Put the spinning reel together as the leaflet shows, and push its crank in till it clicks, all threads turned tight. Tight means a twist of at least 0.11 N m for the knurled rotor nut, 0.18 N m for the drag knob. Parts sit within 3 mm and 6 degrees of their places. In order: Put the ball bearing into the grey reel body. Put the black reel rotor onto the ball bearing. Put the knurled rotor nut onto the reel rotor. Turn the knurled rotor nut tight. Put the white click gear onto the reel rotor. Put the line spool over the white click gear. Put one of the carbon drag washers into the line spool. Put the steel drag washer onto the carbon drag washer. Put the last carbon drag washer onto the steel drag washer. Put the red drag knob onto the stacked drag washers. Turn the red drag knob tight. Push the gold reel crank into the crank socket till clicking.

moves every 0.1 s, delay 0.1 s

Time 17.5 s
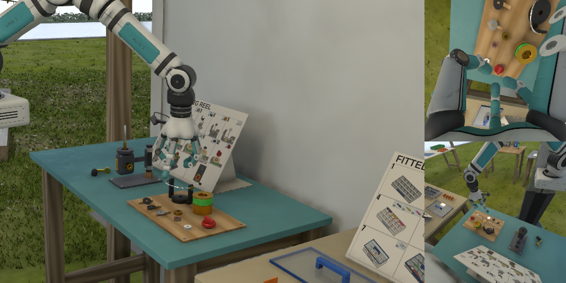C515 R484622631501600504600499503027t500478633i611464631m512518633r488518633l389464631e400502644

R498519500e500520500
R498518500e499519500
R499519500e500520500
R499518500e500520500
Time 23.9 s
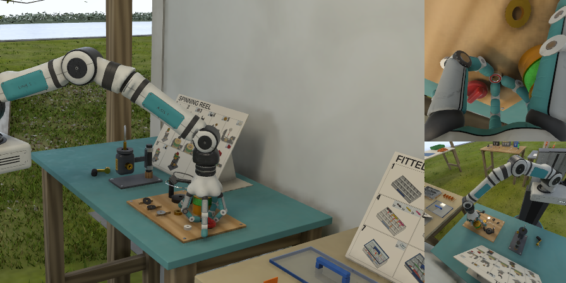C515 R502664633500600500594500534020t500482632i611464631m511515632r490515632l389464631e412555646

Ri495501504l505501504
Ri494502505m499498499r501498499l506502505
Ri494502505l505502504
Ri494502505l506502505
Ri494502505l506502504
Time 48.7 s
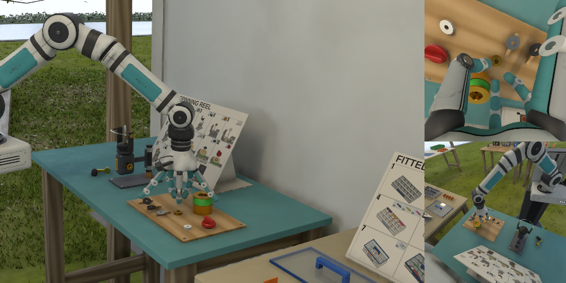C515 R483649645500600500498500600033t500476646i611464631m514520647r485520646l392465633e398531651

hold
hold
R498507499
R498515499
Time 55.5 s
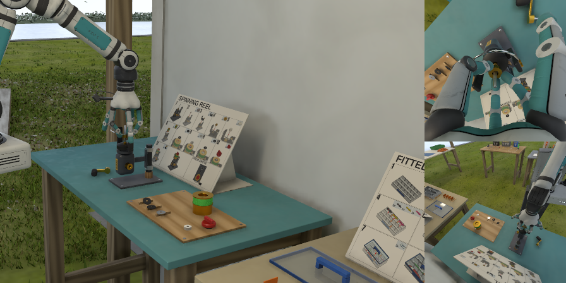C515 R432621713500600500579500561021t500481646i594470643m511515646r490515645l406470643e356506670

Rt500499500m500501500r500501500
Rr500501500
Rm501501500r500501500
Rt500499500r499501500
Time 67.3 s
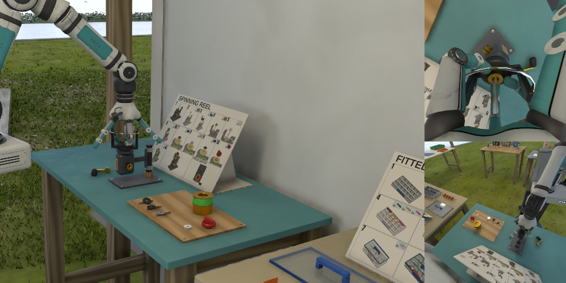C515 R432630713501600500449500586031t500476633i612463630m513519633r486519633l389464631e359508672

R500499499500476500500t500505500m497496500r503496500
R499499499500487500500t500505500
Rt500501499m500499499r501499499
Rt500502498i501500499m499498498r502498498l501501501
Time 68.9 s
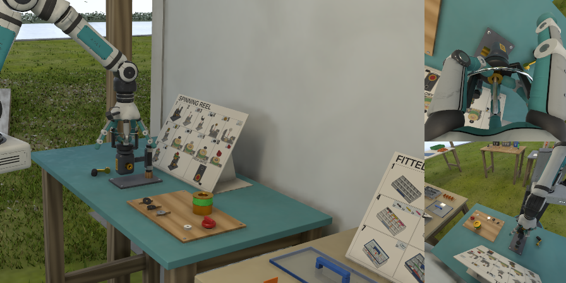C515 R432630713500600500477500597021t500481631i594470643m511515632r490515632l405469643e360508672

R499499499500553500500
R500499498501553500500m497499499r501497499
R500499499501552500500
R499499499500552500500t500502500
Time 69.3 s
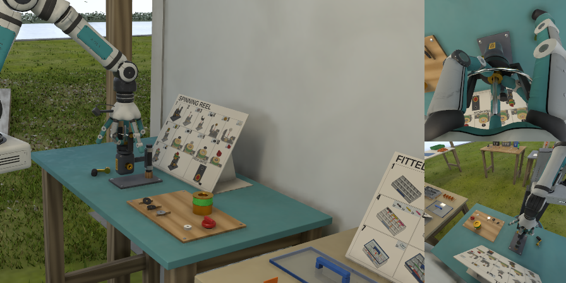C515 R432630713500600500561500580021t500481631i592470644m511515632r490515632l403468642e360508672

R499499499500553500500
R499499499501553500500
R500499499501553500500m498498499r501496498
R500499499500553500500
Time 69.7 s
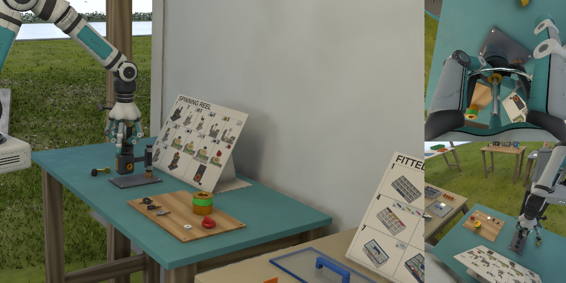C515 R432630713501600500599499514021t500481632i592470644m510515632r490515632l402468642e359508672

R499499499500552500500
R499499499500552500500t500503498m498497498
R499499499501553500500
R500499499501553500500
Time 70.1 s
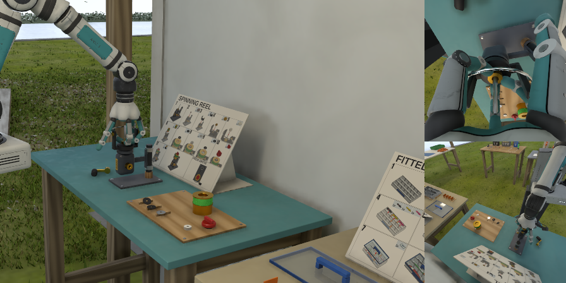C515 R432630713500600500581500441021t500481632i592470644m510515632r489514632l402468642e359508672

R500499499500553500500
R500499499500553500500
R499499499500552500500
R499499499501552500500
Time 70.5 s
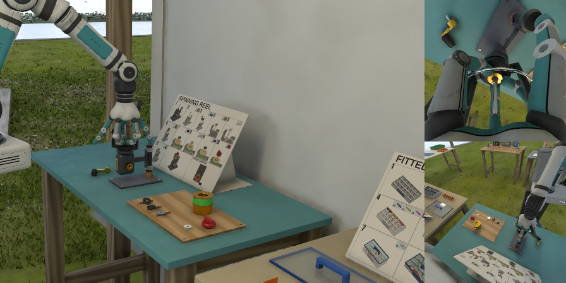C515 R432630713500600500516500401020t500481632i592470644m510515632r489514632l402468642e360508672

R500499499500551500500r502496497
R500499499500546500500
R500499499500537500500t500502499m499498499r502497498
R500499499500524500500t500501500m500499500r501499500l499500500
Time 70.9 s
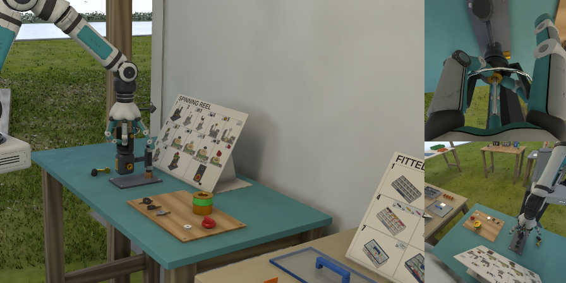C515 R432630713500600500452500412020t500481632i592470644m510515632r489514632l402468642e360508672

R500499499500512500500t500499500m500501500r499500500
R500499499500502500500m500501500r499500500
R500500499500494500500t500499499m500501499r499501499
R500500499500482500500t500499500m501501500l501500501
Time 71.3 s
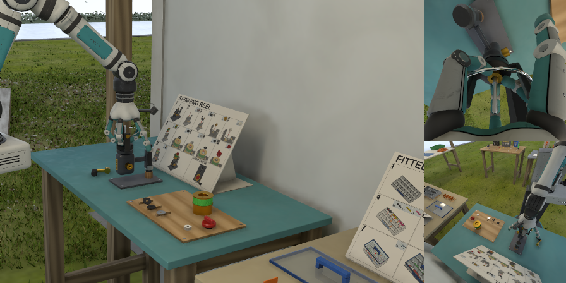C515 R432629713500600500429500430023t500480632i592470644m511516633r489515633l402469641e359508672

R500499499500470500500t500496500i501500499m502503500r498503500l500500501
R499499499500459500500t500497500m502503500r498503500
R499499499500451500500m502502500l499500500
R499499499500448500500i502499499l498499499
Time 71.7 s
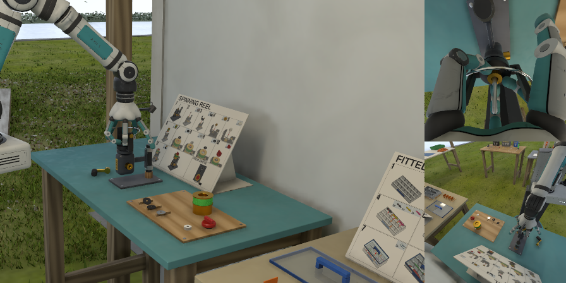C515 R432630713500600500462500407028t500477632i592470644m512518632r487518632l402468642e360508672

R500499499500448500500
R500499499500448500500i503499499l498499498
R500499499500447500500i503499499l498499499
R500499499500447500500l497499498
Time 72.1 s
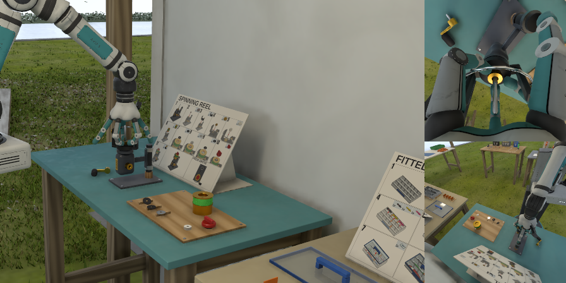C515 R432630713500600500537500407030t500477632i595469643m513519632r486519632l402468641e359508672

R499500499500447500500i502500499l496499497
R499500499500447500500i501500499
R499499499500448500500i502499498l498499499
R500499499500448500500i503499498l496499497
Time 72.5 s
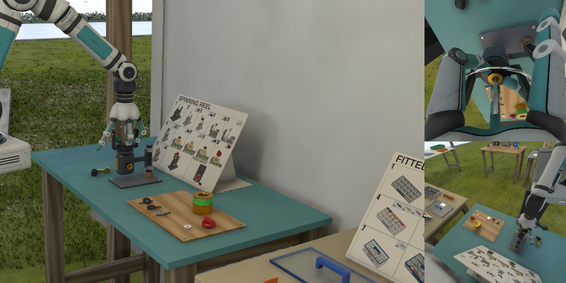C515 R432630713501600500592499461030t500477632i598468641m513519632r486519632l401468640e359508672

R500499499500447500500i503499498
R500499499500447500500l497499498
R500499499500448500500
R499499499500448500500
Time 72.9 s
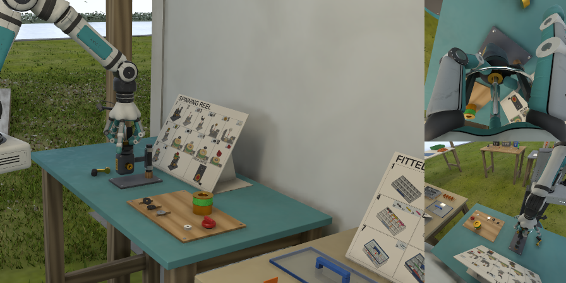C515 R432630713501600500593499536030t500477632i600467639m513519632r486519632l397467638e359508672

R499499499500447500500i501500499
R499499499500447500500
R500499499500448499500i502499498l499500499
R500500499500448499500
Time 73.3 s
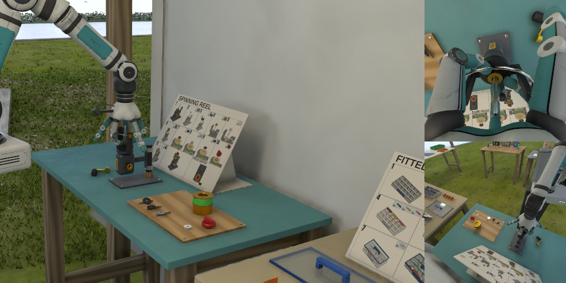C515 R432630713500600501541499591030t500477632i601467639m513519632r486519632l396466637e359508672

R500499499499447500500
R499499499499447500500
R499499499500449500500
R499500499500455500500i501500500l499499499
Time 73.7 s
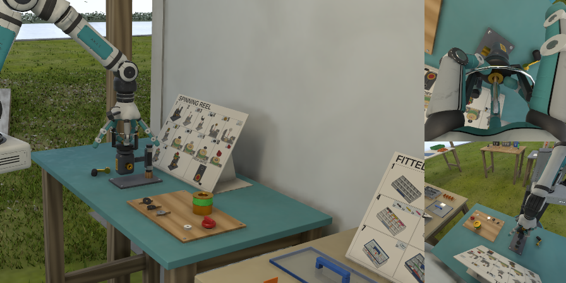C515 R432629713500600500475500597030t500477632i602466637m513519632r486519632l395466636e360508672

R500499499500464500500t500501501i510497492m499498500r501499500l492497493
R500499499500476500500t500504501m498496500r503496500
R500499498500487500500
Rt500501500m500499500r500499500
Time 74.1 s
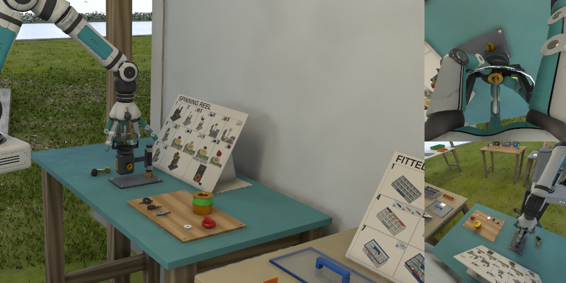C515 R432630713500600500424500565029t500477632i608465634m513518633r487518632l391465633e360508673

R499499499501499499500t500502498i499500501m499498498r501499498l501501501
Rt500503497i494502505m498497497r502498497l505502505
R500499499500500500500m498497498r502498498l506502505
Rt500501500i494502505r501499500l506502505
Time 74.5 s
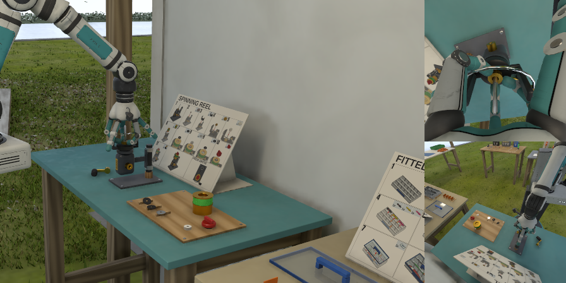C515 R432630713501600501419500559023t500481632i610464631m511516632r489516631l389464631e359507672

Rt500501500i494502505m499498500l506502505
Ri494502505l506502505
R499499499500503500500i494502504r501498499l505501503
R500500499500508500500t500502499i497501502l501500500
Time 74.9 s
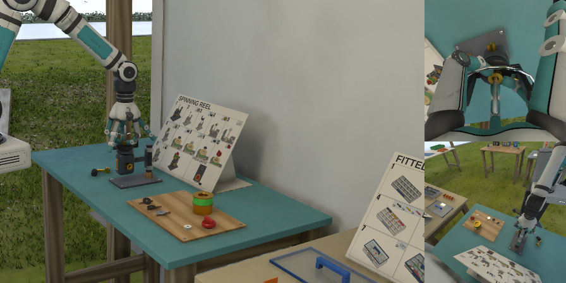C515 R432630713500600500419500559022t500481632i603466637m511516632r489516632l396466637e360508672

R500500499500519500500
R500499499501530500500i498501501l496499497
R500499499501541500500m498498498
R500499498500548500500i497501502m497498498r501498499
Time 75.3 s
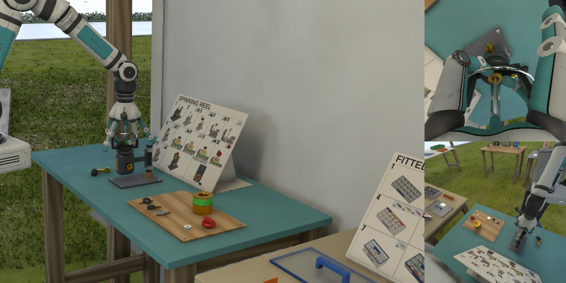C515 R432630713500600500438500578022t500481632i599468640m512515633r489515631l401468641e360508672

R499499499500552500500t500502499i496501502r501497499l497499498
R499499499500553500500i495502503m497497498l499499499
R500499499500553500500t500503499r501497498
R500500499500552500500i496502502l501500500
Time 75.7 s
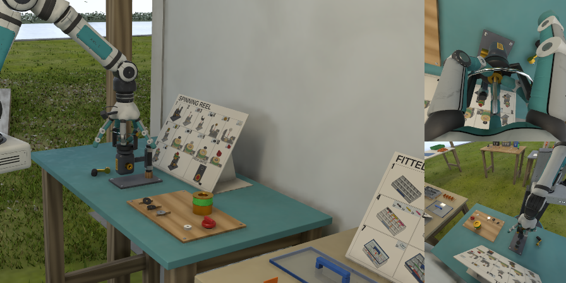C515 R432630713501600500507500600021t500481632i595469642m511515632r489515632l399467640e359508672

R500500499501552500500i496501502l502501501
R500499499501553500500l504502502
R500499499501553500500l505502503
R499499499500553500500l506502503
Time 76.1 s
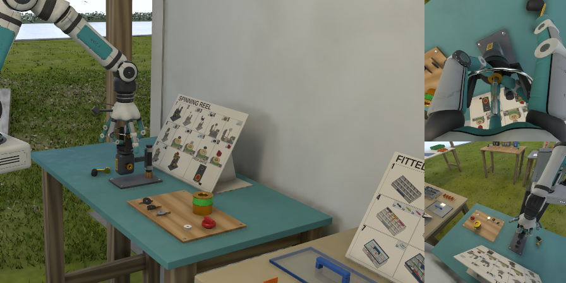C515 R432630713501600500575499566021t500482632i590471645m511515632r490515631l402468641e359508672

R499499499500553500500i499500500l506502503
R500499499501552500500
R500499499501552500500r501497498l504501502
R500499499500553500500
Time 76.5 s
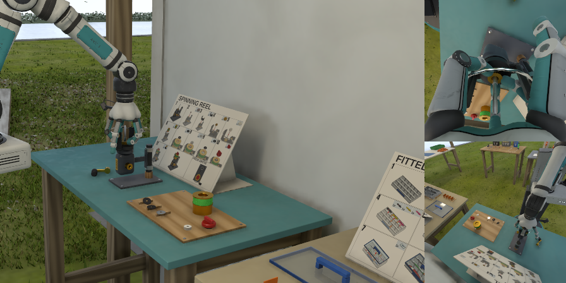C515 R432630713501600500600499495021t500482632i589471645m511515632r489515631l408470644e359508672

R500499499500553500500
R499499499501553500500
R499499499501552500500
R500499499500552500500
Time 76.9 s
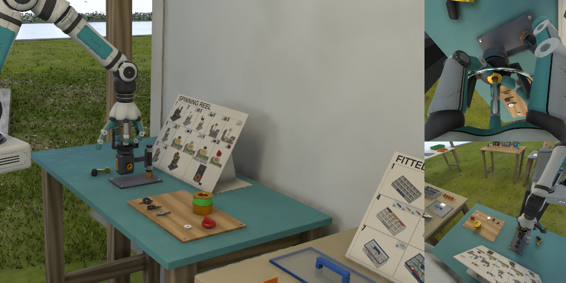C515 R432630713501600500568500426021t500482632i589471645m511515632r489515631l411471645e359508672

R500499499500553500500
R499499499500553500500
R499499499501553500500
R500499499501551500500
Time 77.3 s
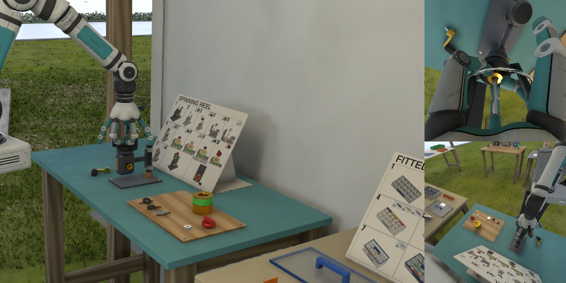C515 R432630713500600500497500400021t500482632i589471645m511515632r489515631l411471645e359508672

R500499499500545500500
R500499499500537500500t500502499m498499499r501497499
R500499499500524500500t500501500m499499500r500499500
R500499499500512500500t500499500m501500500r500501500
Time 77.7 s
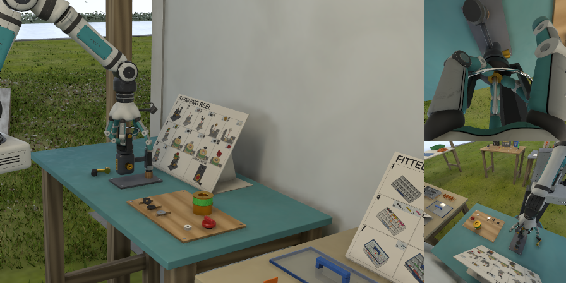C515 R432630713500600500436501423021t500482632i589471645m511515632r489515631l411471645e359508672

R500499499500502500500m501500500
R499500499500494500500t500499499m501501499r499501499
R499500499500482500500t500499500
R500499499500470500500t500496500m502503500r498502500
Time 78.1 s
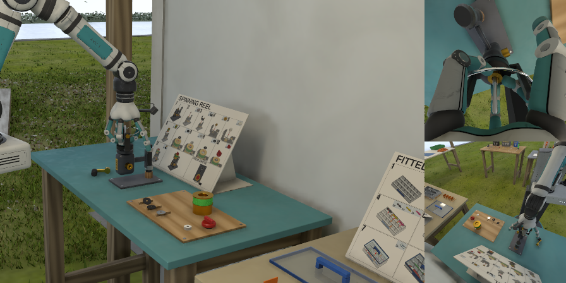C515 R432630713500600500431500428023t500480632i589471645m512516633r489516632l411471645e359508672

R500499499500459500500
R499499499500451500500r499501500
R499499499500448500500
R500499499500448500500
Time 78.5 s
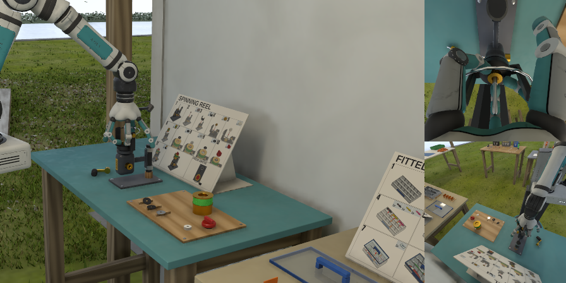C515 R432630713500600500480500402029t500477632i589471645m513518633r487518632l411471645e360508672

R500499499500448500500t500501500
R500500499500447500500
R499499499500447500500
R499499499500447500500
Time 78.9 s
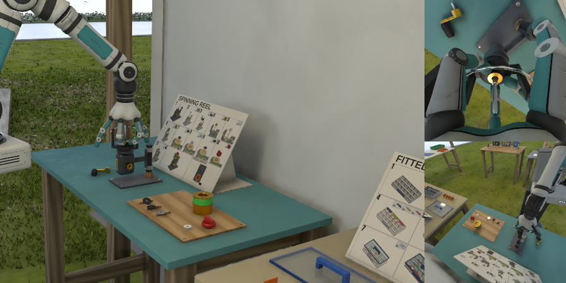C515 R432630713500600500555500416029t500477633i589471645m514519633r487518631l411471645e360508672

R500499499500447500500i502500499l498500499
R500500499500448500500t500499500
R500499499500448500500i503499499l497499499
R499499499500447500500l498499499
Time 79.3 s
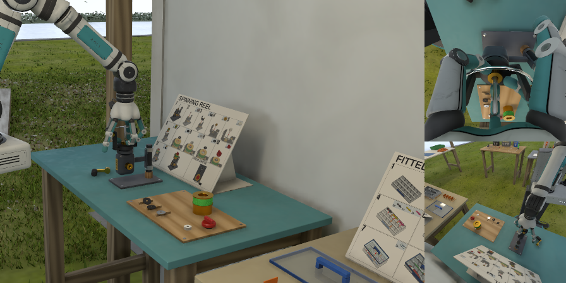C515 R432630713500600500598500479029t500477633i590471644m514519633r487518631l410471645e360508672

R499499499500447500500
R500499499500448500500
R500499499500448500500i502499499l497499498
R500499499500447500500i504499497l495498497
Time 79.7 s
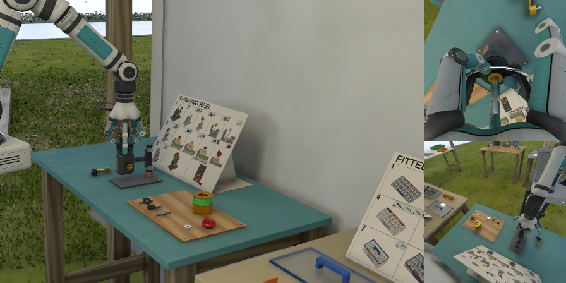C515 R432630713500600500589500545030t500476633i592470644m514519633r487518631l408470644e360508672

R499500499500447500500
R499500499500448499500i504499497l496499498
R499499499500448499500
R500499499500447500500i502499499
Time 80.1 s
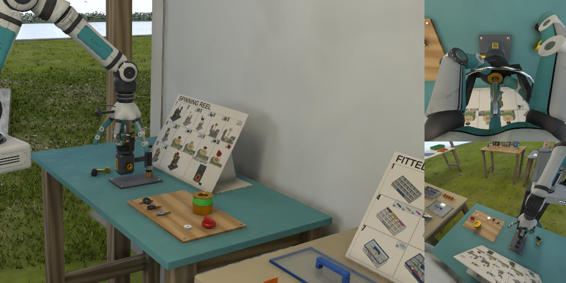C515 R432630713500600500532500595030t500476633i595469641m514519633r487518631l404468641e360508672

R500499499500447500500
R500499498500449500500
R499499498500455500500i501500500r500501501l499500499
R499499499500463500500t500502500i515495489m499498500r500500501l486495489
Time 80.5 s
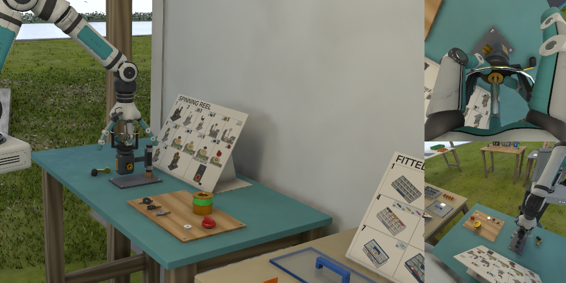C515 R432630713500600500449500586030t500476633i598468640m514519633r487518631l402468640e360508672

R500499499500476499500t500505500m497496500r502497501
R500499499500487499500
R499499499500495500500t500501499i503499497m499499499r501499499l496499497
Rt500502498i498501502m498497497r501498498l503501503
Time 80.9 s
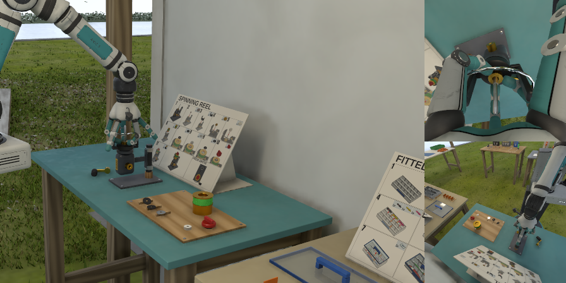C515 R432630713501600500420500560024t500480633i612463630m512516633r488516633l389464631e359508672

Ri494502505l506502505
Rt500503499i494502505m498497499r502498499l507502506
R500499499i494502505l506502505
R500499499500503500500i494502505l506502505
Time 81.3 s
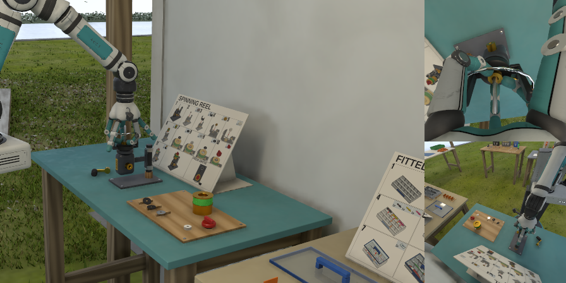C515 R432630713500600500419500559022t500481632i607465634m511515632r489515631l393465635e359508672

R500499499500508500500t500503499i494502505m498497498r502498499l506502504
R500499499500519500500i494502504r502497499l503501502
R500499499500530500500i497501502l502501501
R500500499500541500500t500503498r501497498l504501502
